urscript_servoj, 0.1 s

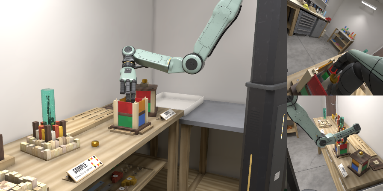R joints -28 22 80 46 -112 -95, 417 339 125, -11 10 -99, -72 67 14, 38, tips 19 27 149, 31 85 150, 8 85 150, -13 48 80. Torso joints 834. Base. Camera -707 1273 467, 73 -65 -21, -67 -74 1
servoj([-0.4921, 0.3768, 1.3968, 0.8064, -1.9479, -1.6557])
rq_move(170)
set_thumb([0.019, 0.027, 0.149])
set_index([0.031, 0.085, 0.150])
set_middle([0.008, 0.085, 0.150])
set_ring([-0.013, 0.048, 0.080])
set_torso([0.834])
set_base([0.000, 0.000, 0.0000])

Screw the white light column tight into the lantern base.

servoj([-0.4931, 0.3764, 1.3970, 0.8046, -1.9466, -1.6522])
rq_move(175)
set_thumb([0.019, 0.029, 0.149])
set_index([0.031, 0.081, 0.150])
set_middle([0.008, 0.083, 0.150])
set_ring([-0.013, 0.049, 0.079])
